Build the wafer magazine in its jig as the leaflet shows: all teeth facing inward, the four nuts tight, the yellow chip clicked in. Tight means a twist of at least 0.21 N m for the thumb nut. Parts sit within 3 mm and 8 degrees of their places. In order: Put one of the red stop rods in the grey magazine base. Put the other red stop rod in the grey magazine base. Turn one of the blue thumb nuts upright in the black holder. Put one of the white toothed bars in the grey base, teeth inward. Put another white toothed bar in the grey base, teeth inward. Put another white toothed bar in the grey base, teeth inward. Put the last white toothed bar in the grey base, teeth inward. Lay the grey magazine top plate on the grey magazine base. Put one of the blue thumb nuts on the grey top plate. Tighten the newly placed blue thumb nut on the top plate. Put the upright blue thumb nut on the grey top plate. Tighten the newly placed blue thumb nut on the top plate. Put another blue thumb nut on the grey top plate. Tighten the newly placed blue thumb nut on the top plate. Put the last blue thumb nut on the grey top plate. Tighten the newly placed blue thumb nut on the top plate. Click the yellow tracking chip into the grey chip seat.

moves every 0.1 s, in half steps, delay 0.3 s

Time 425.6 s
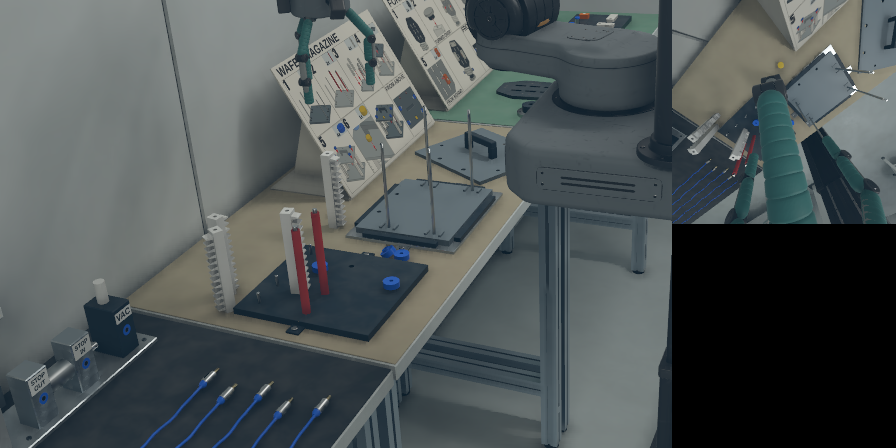C527 R482644663500600500546500589128e521541630

hold
B500495500
B500482500
B500467500
B499459500
B499463500
B500478500
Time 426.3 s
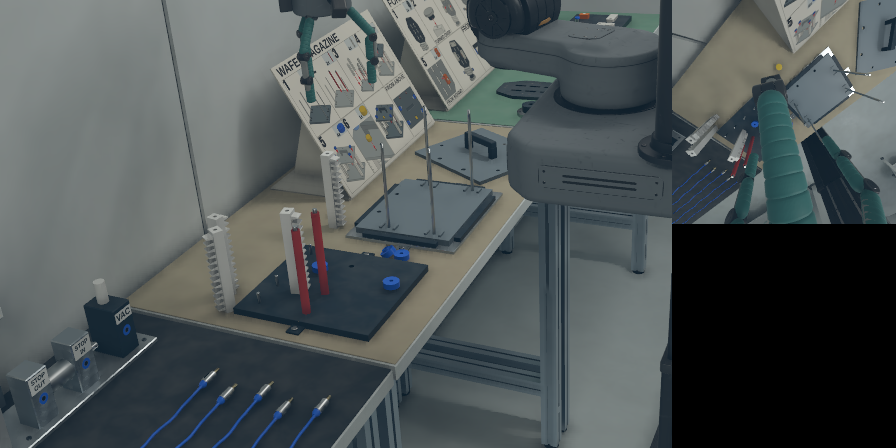C527 R483644666500600500546500589128e522541633

hold
hold
hold
hold
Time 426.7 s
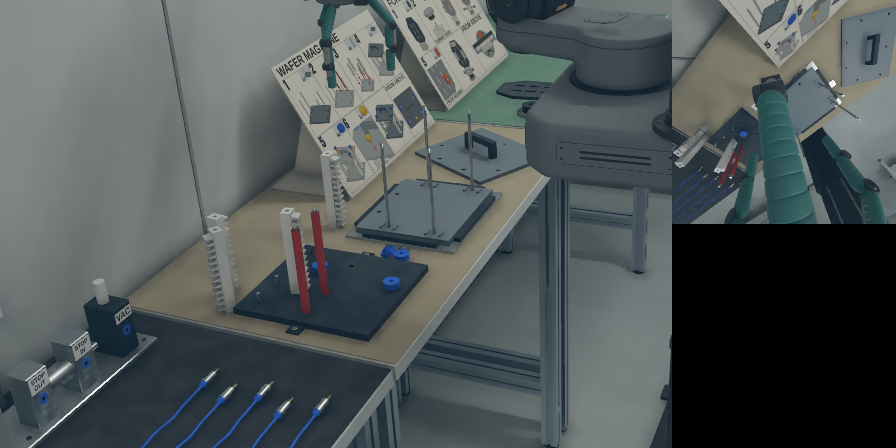C527 R491644681500600499546501589128e529541646

hold
hold
hold
hold
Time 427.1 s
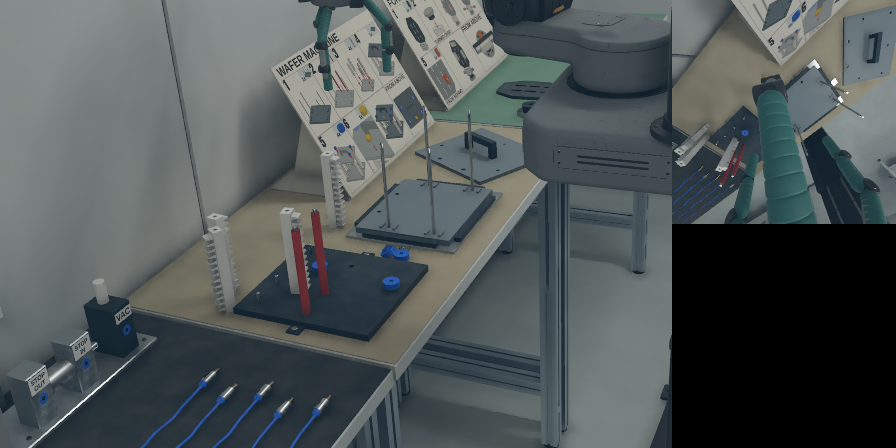C527 R490644678500600500546500589128e529541645

hold
hold
R499488494
R496478481500500500488
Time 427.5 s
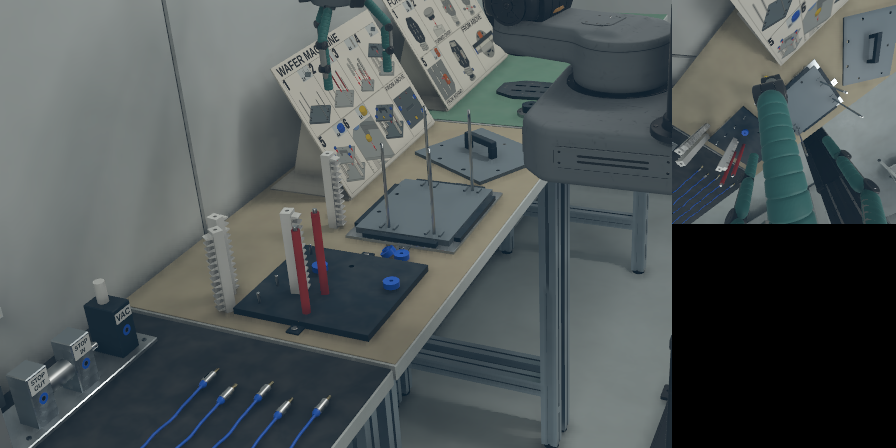C527 R490644678500600500546500589128e529541645

R486480451
R480488423500500500477
R473500405
R470510398500500500476
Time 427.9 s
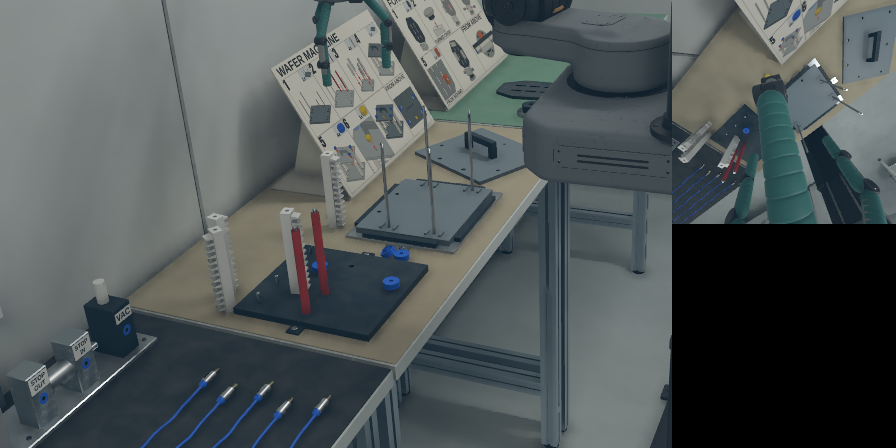C527 R489641676500600500546501589127e530540644

R473518397
R473522397498500499482
R473524397
R470526398500500500480
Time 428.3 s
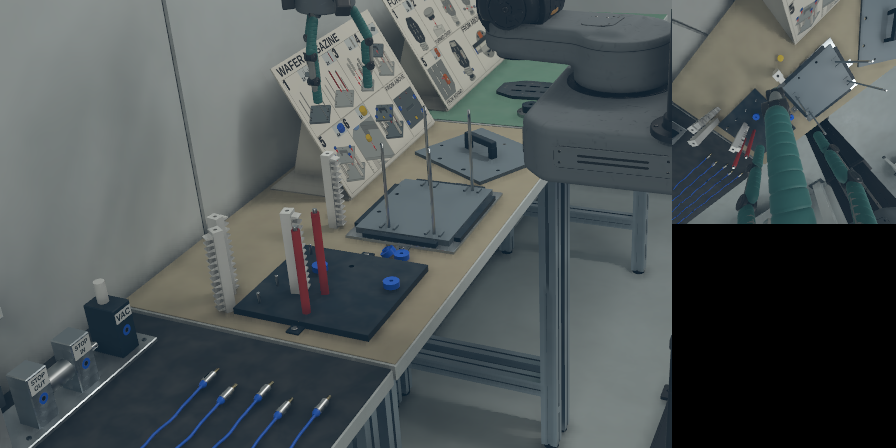C527 R483642655499600500546500589096e528536632

R472526399
R473526397500500500484
R473528397
R472530399499500502482
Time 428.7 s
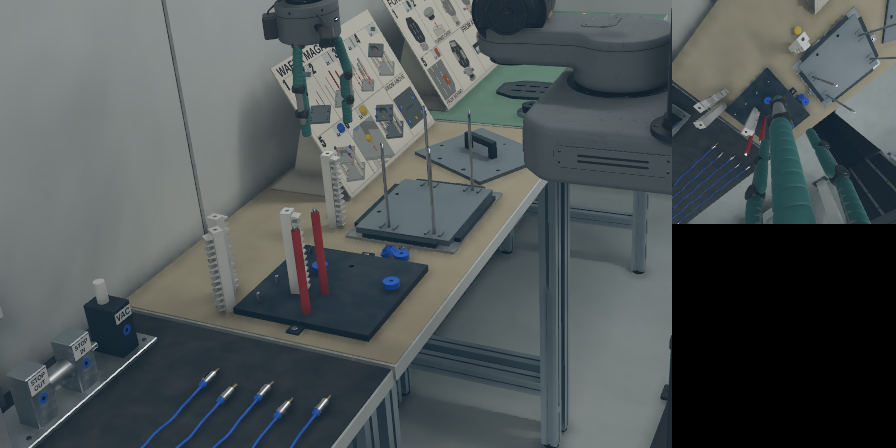C527 R477647633500600500547500588071e522536620

R474536400
R474540403497500501489
R477546414
R480550428499500502494
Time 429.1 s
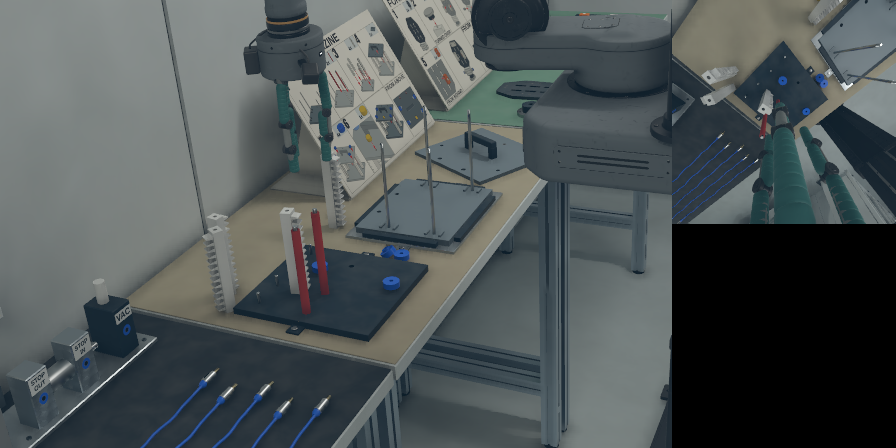C527 R471654610500600500547500588049e514538607

R487544456
R496532481
R499516497
hold
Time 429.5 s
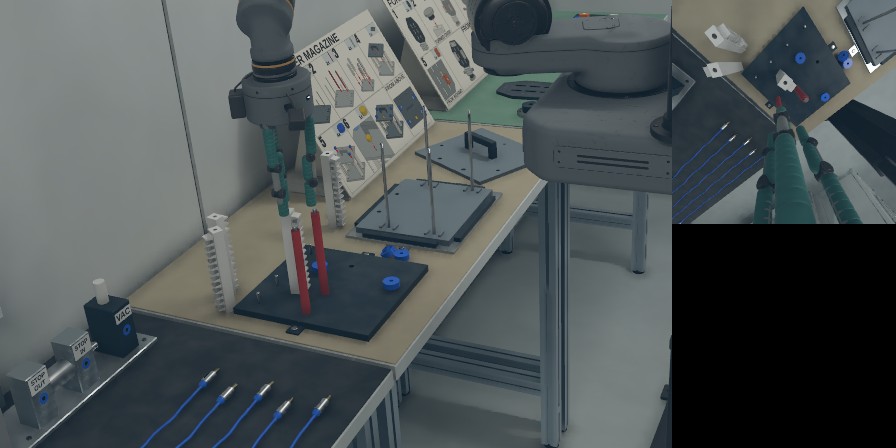C527 R467664593500600500547500588039e505543596

hold
R500500500500500500500
R500502500
R500514500
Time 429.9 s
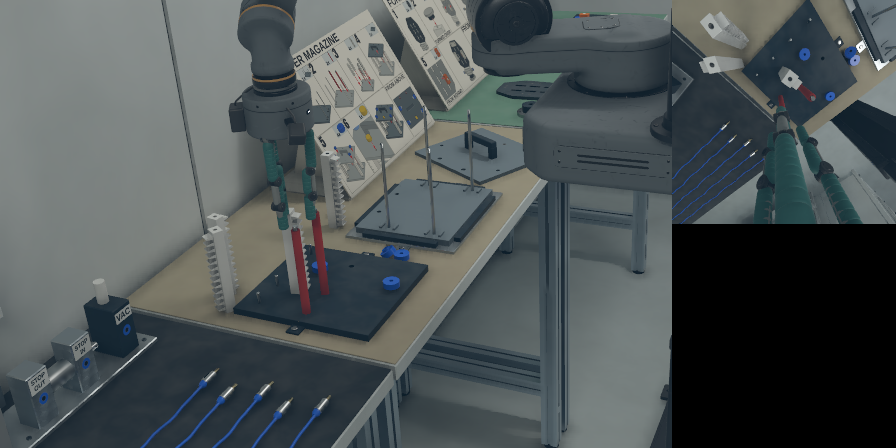C527 R466667592500600500547500588040e502546594

R502528501501500498491
R503546499
R500556500500500500488
R500550500
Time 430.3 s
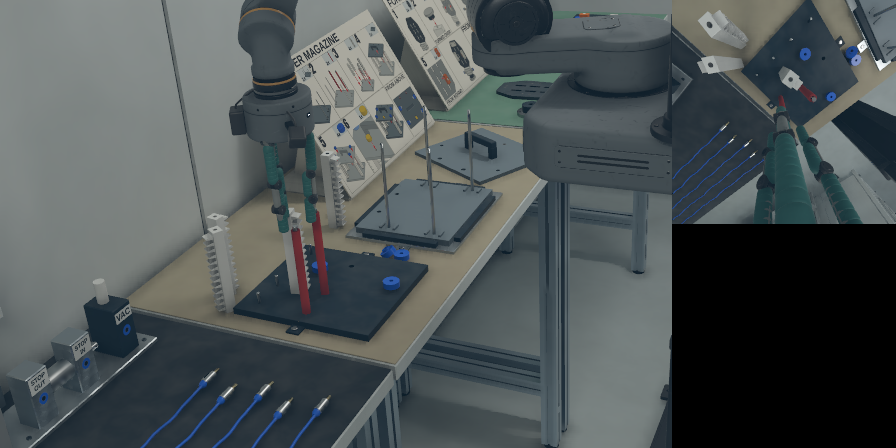C527 R467669592500600500547500588039e501547594

R500534500
R500516500
R500506500
hold
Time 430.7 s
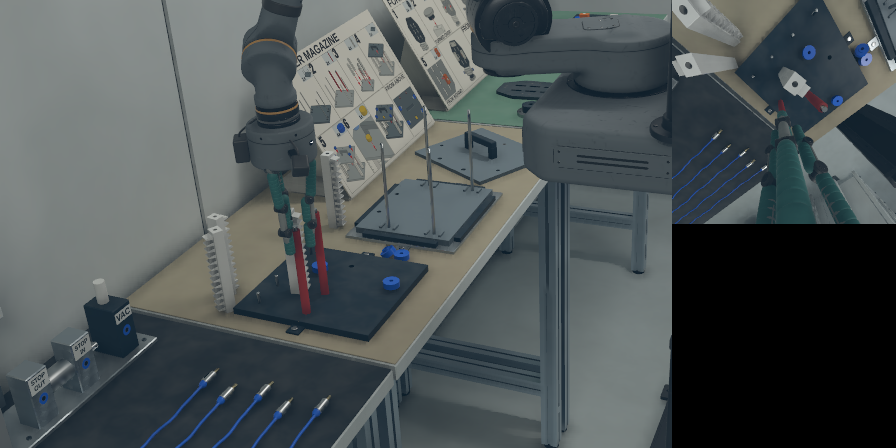C527 R467680592501600500547499588026e495553594

R500500500500500500474
hold
hold
hold
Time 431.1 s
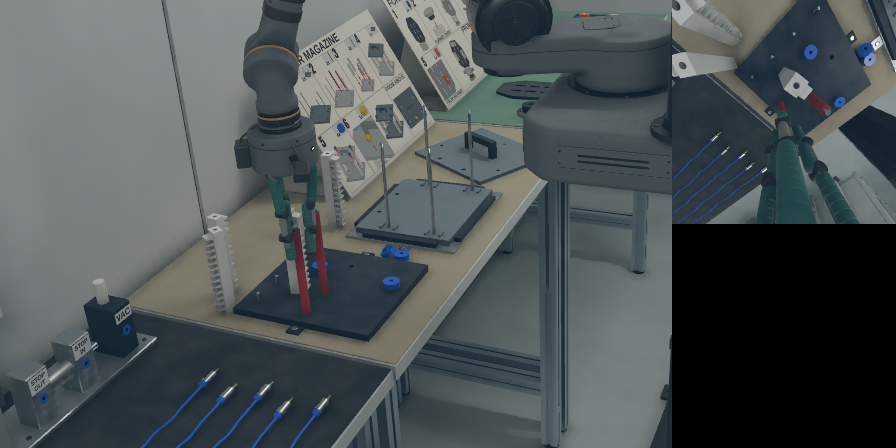C527 R467681592501600500547500588026e493555593

hold
hold
hold
hold
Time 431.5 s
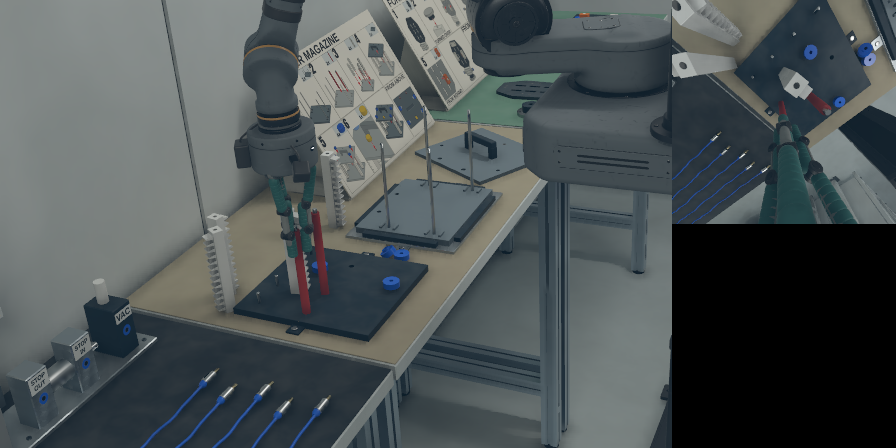C527 R467681592501600500547500588013e493555593

hold
hold
R500486500
R500468500
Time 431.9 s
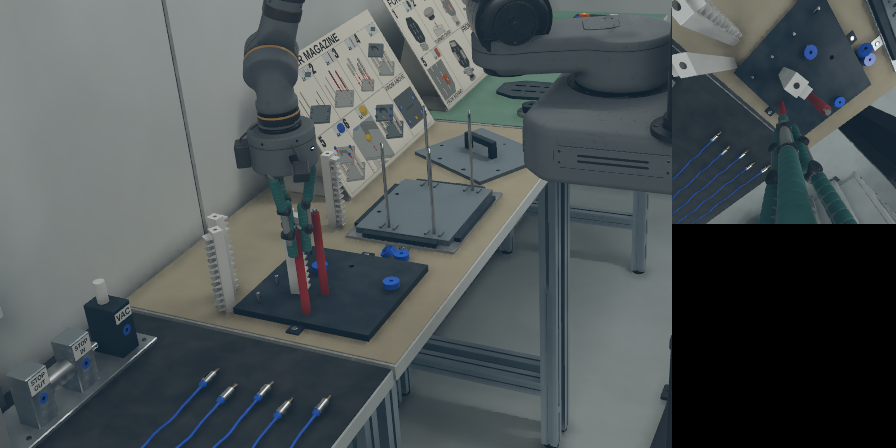C527 R467681592501600500547500588012e493555593

R502442501500502500500
R502420501500506500500
R502404501500508500500
R501396503501508498500
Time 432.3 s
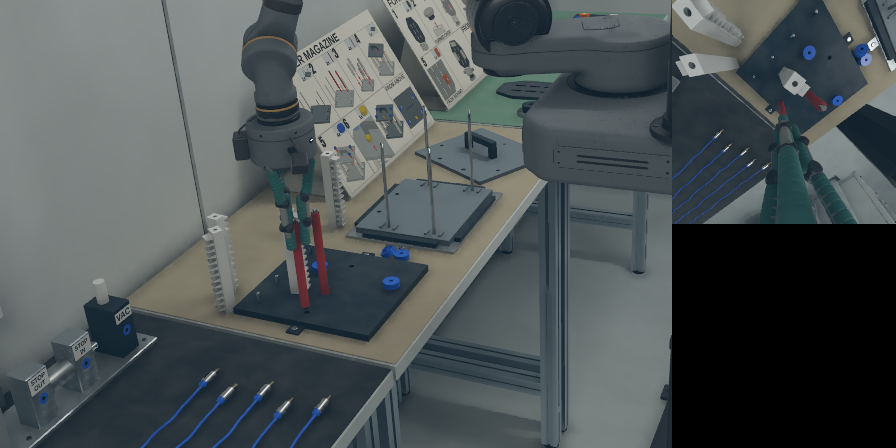C527 R467676592501600500547500588012e495553594

R503394507501510498500
R506396516501510498500
R512402536500512500500
R519418555498514499500
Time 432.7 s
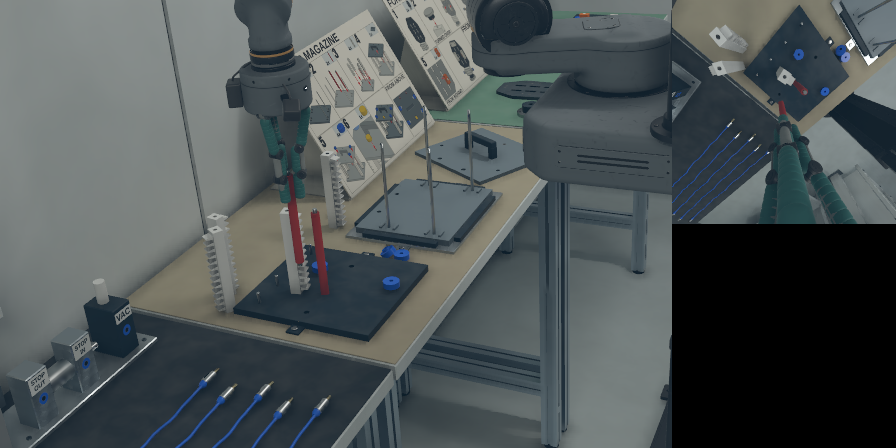C527 R467655592500600500552500585012e507541594

R527446577499514497500
R534476593501514498500
R538504597501512498500
R536524596500510500500
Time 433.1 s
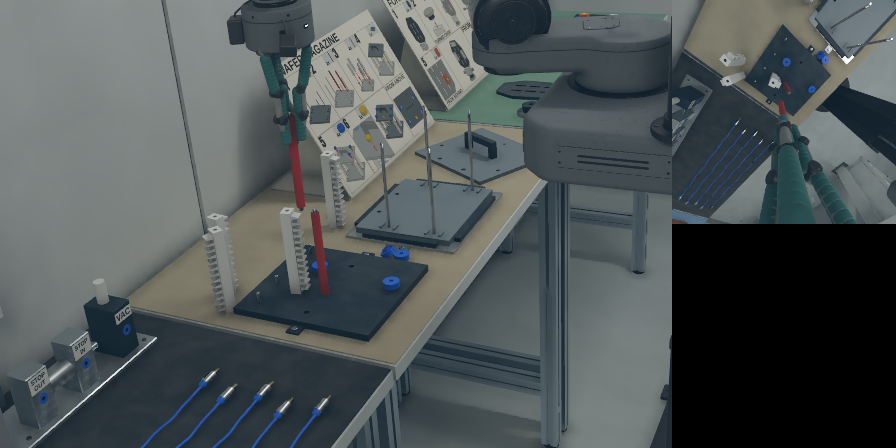C527 R470636601500600500560500580012e521533598

R535536594500508500500
R532542591501508498500
R532544591501508498500
R535544591500508500500
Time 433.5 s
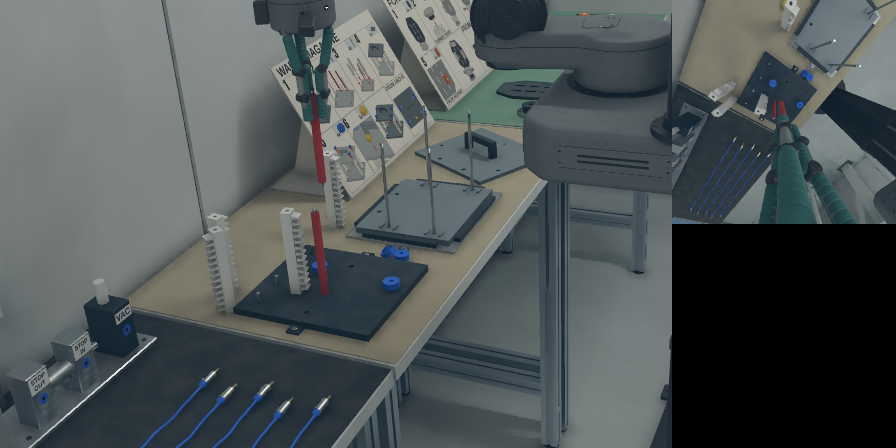C527 R478638622500600499566501575012e526532609

R536544589502508501500
R536546589502508501500
R534548588502508501500
R531550589502508501500
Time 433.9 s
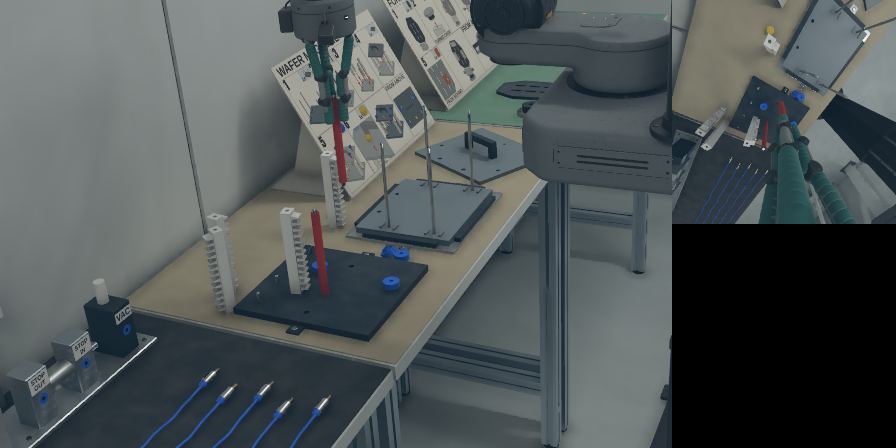C527 R485648642501600499571500571012e525534622

R531554586502510501500
R530558579500510500500
R525564568500508500500
R519566552502506501500
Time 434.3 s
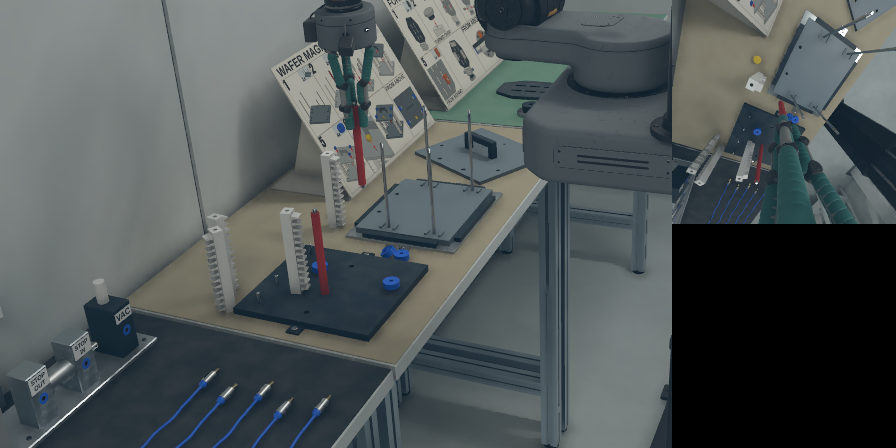C527 R493659661500600499575500566012e524540637

R511554528
R501534506502502501500
R499514497
hold
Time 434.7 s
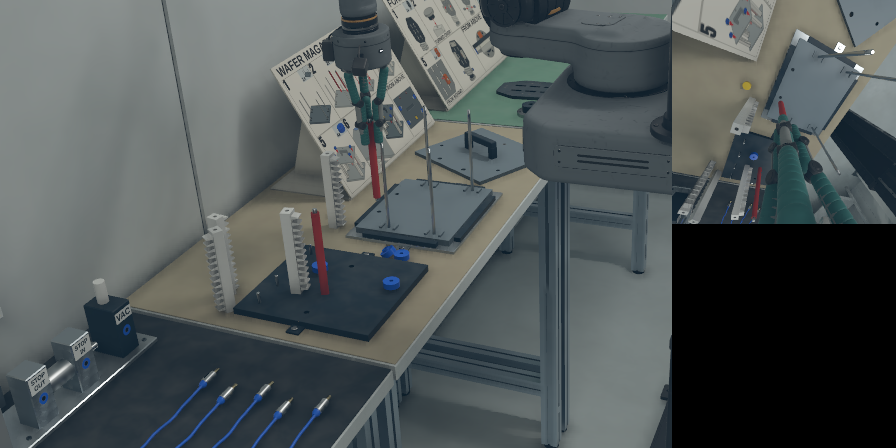C527 R498673675501600499579500562012e522549652

hold
R500500500
hold
R500502500
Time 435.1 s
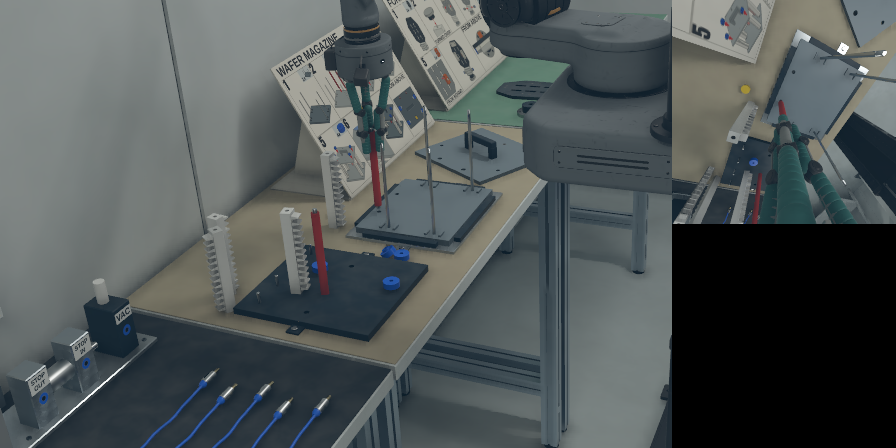C527 R498676675500600500579500561012e520552654

R500506500
R500508500
R500508500
R500508500
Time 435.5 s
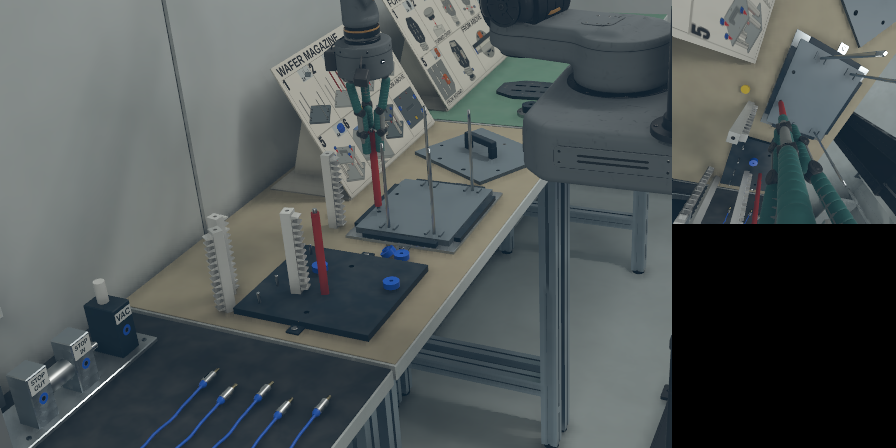C527 R498677675500600499579500561012e520552654

R500510500
R500510500
R500508500
hold
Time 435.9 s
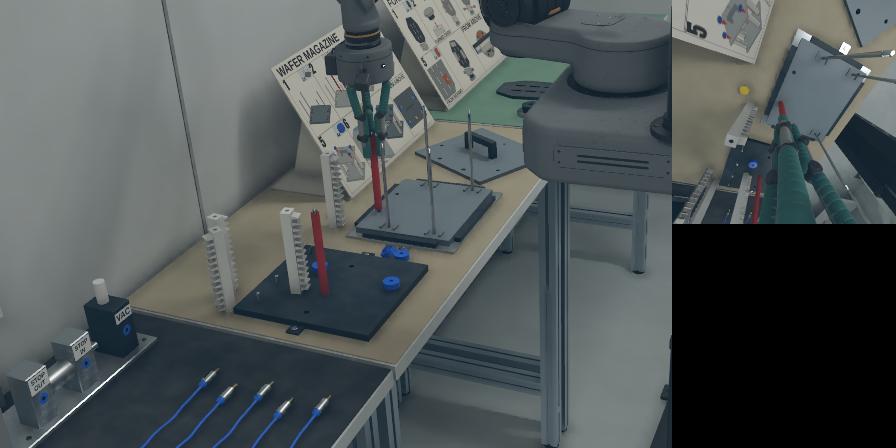C527 R498679675500600499579500561012e519553655

hold
R500500500
hold
hold
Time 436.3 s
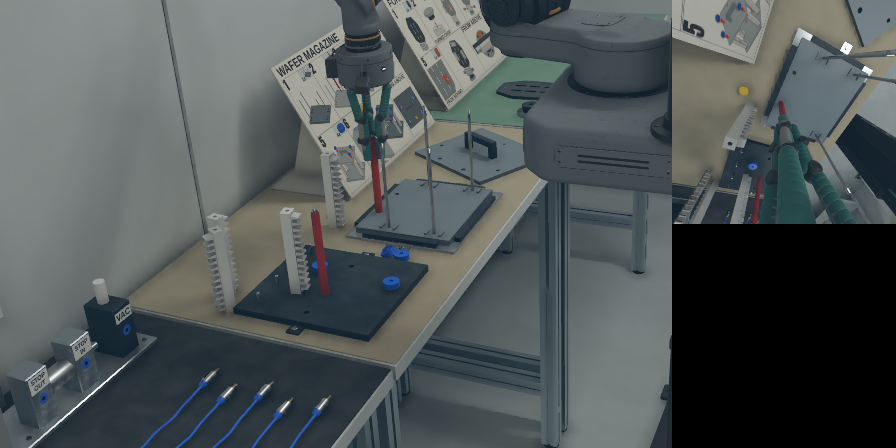C527 R498680675500600500579500561012e519554655

hold
R500500500500500500517
hold
hold
hold
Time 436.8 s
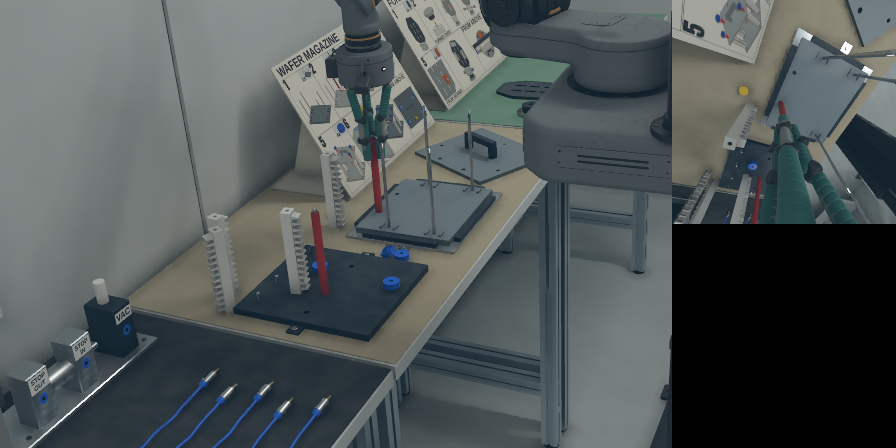C527 R498680675500600500579500561012e519554655

hold
hold
hold
hold
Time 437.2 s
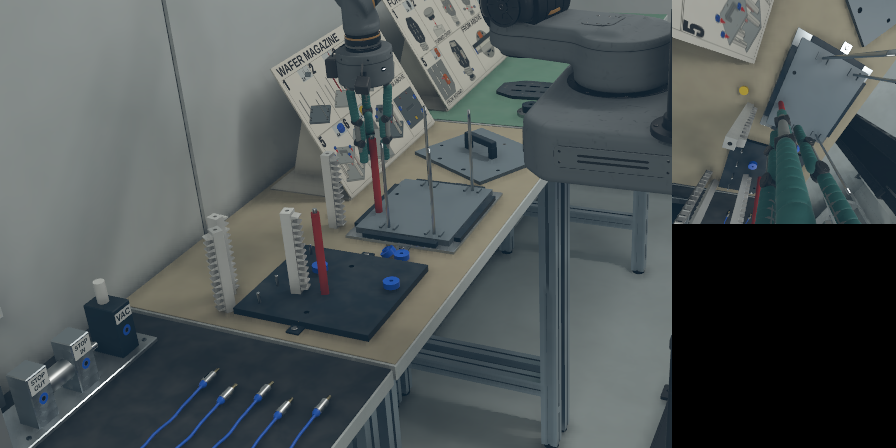C527 R498680675500600499579500561029e519554655

R500490500
R500474500
R500448500
R499428494
R490430467
R479442437501500498503
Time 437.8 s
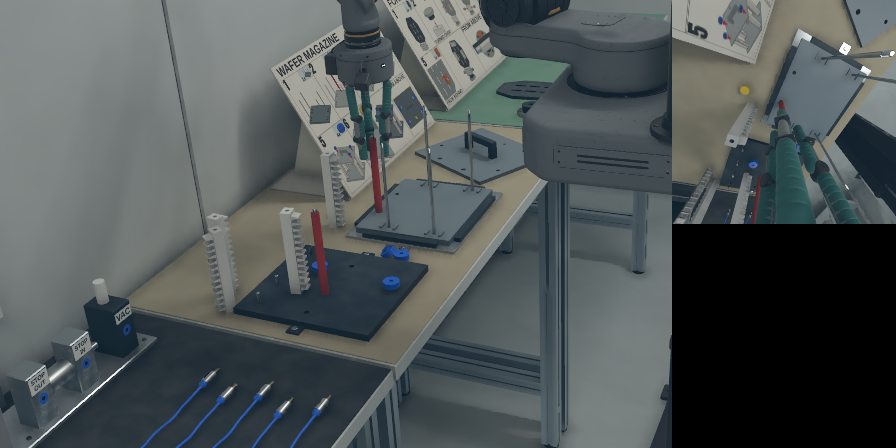C527 R498677675500600500579500561029e520552654

R469460414
R466476405498500499505
R468488406498502499500
R468492406
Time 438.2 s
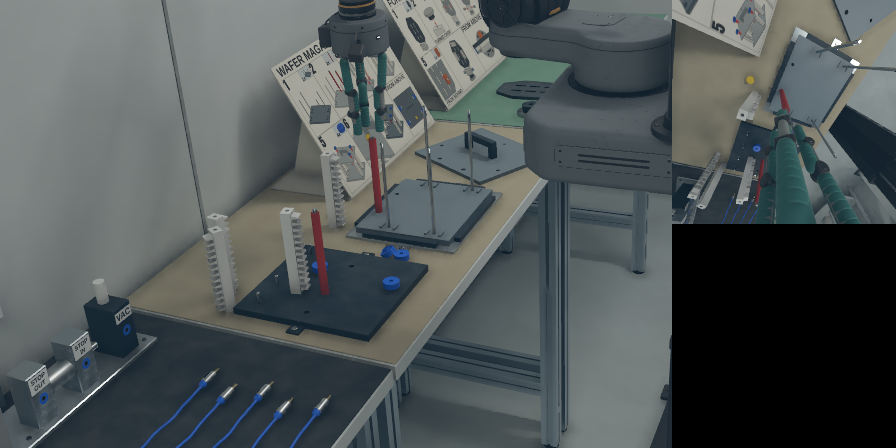C527 R496663668500600500579500561030e524543644

R467494403
R465496402
R465500402500500500503
R469504404500500500504
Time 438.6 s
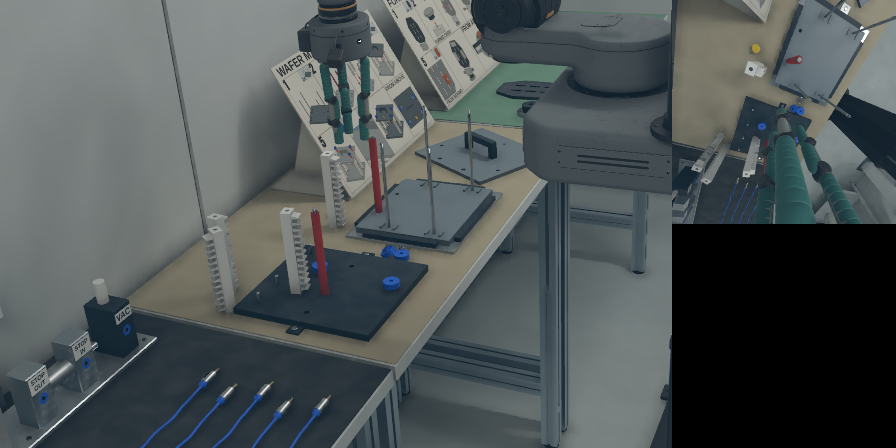C527 R489659648500600500580500561034e520539629

R469508404
R468512406
R469522414497500501500
R474532429
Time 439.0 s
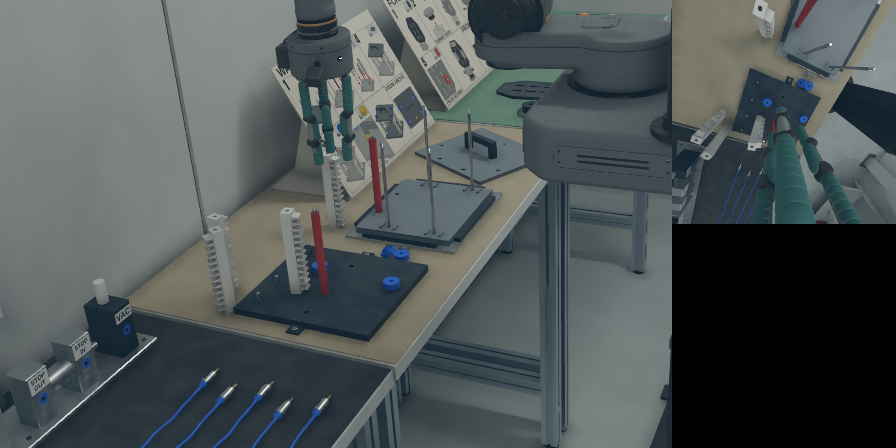C527 R481659626500600501580499561038e515538615

R484532459
R494526484
R501514498
R502504501
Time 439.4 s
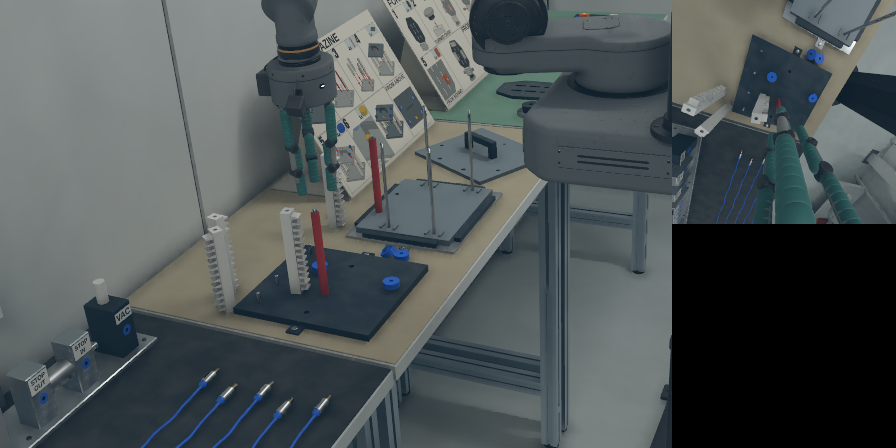C527 R475663608501600500580499560038e508541603

R500500500
hold
hold
hold
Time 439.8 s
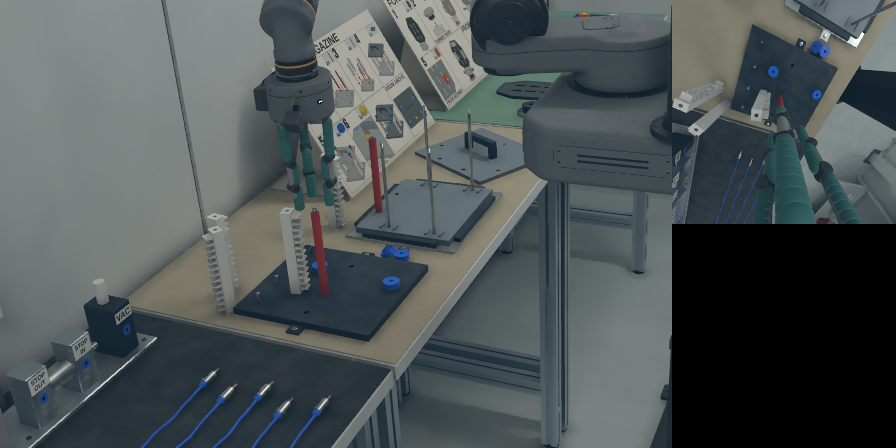C527 R474667606501600500580500560038e505543602

R500514500
R500528500500500500492
R500546500
R497556501500500500488
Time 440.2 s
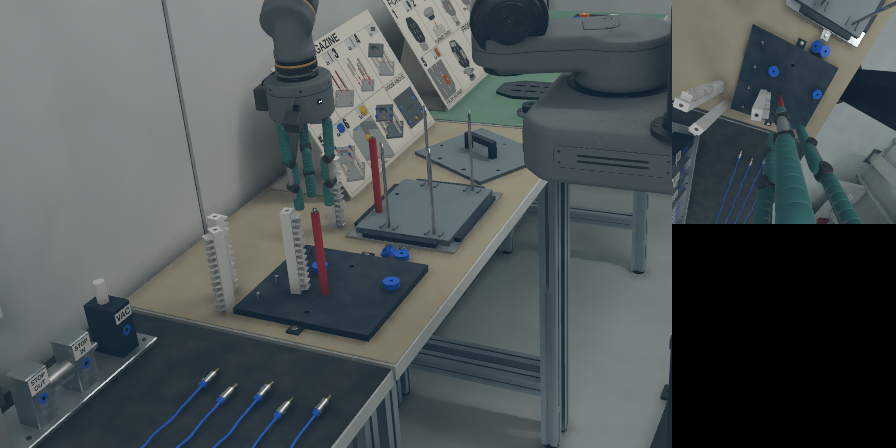C527 R474667606500600500580500561038e505543602

R497550501
R500534500
R503516499
R503504499
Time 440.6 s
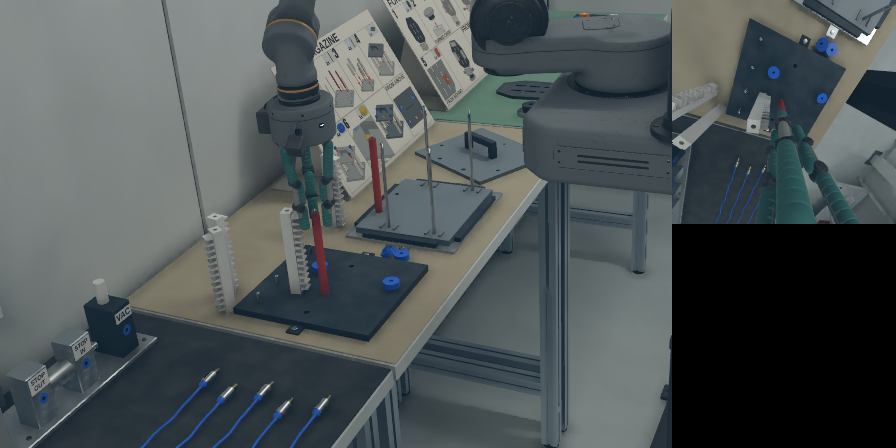C527 R474678606501600500580499560026e499549603

R500500500
R500500500500500500474
hold
hold
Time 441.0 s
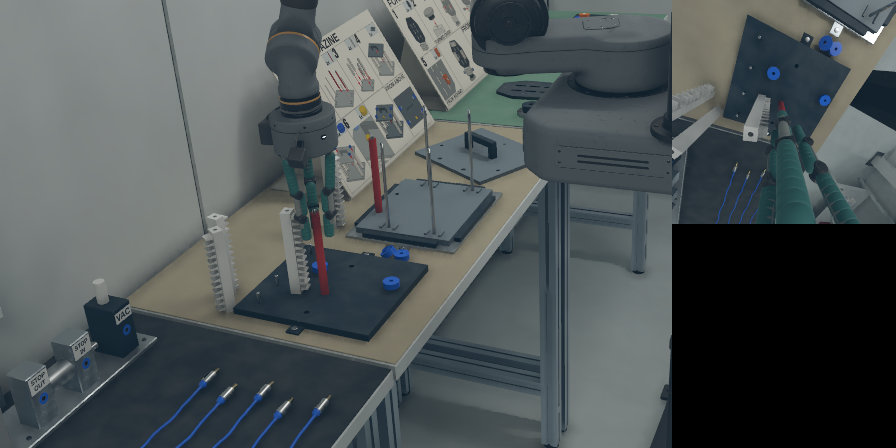C527 R474681606501600500580500560026e496553603

hold
hold
hold
hold
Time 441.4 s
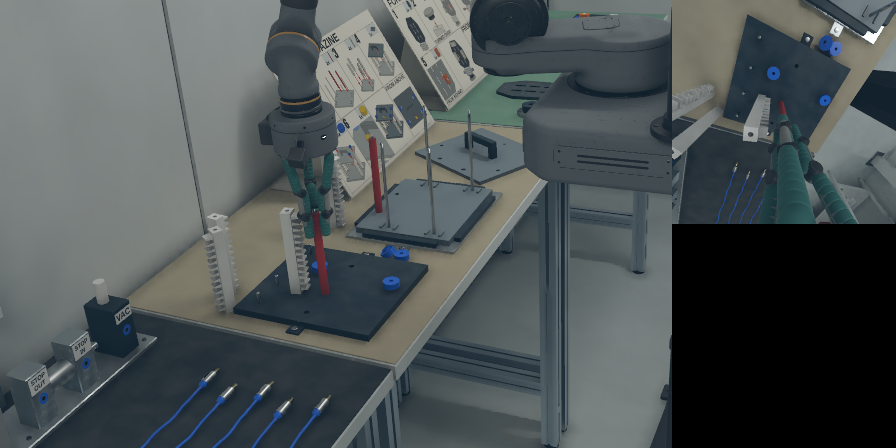C527 R474681606501600500580500560013e496553603

hold
hold
hold
R500486500
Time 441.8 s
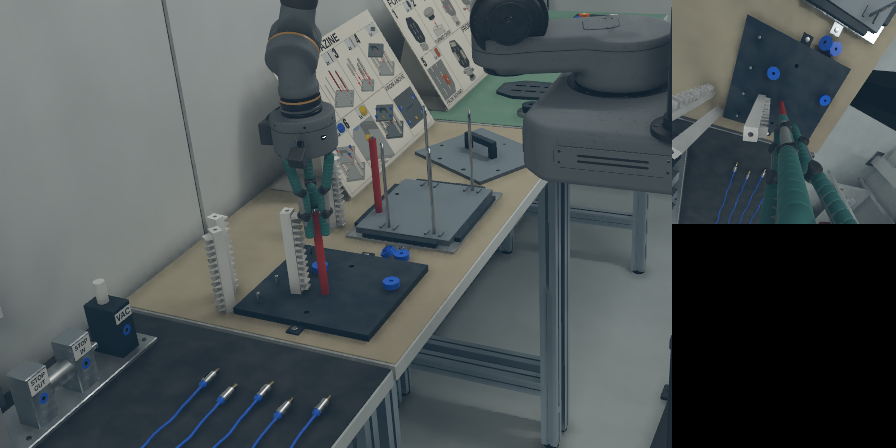C527 R474681606501600500580500560012e496553603

R501468503
R508444521
R516428541
R526426564
